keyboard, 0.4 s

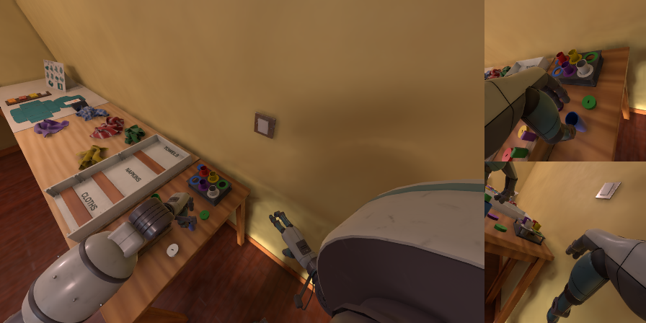R 151 669 261, -21 82 54, -30 -58 76, 119, tips 21 -14 152, 30 130 154, 6 130 154. L -228 626 319, 0 100 1, 11 1 -99, 50, tips 21 -23 153, 34 -93 154, 9 -93 154. Camera 742, 0 70 71, 100 0 0

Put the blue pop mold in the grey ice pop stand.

L> f19 s1 x2 thumb 0 -2 0 index 0 1 0 middle 0 1 0
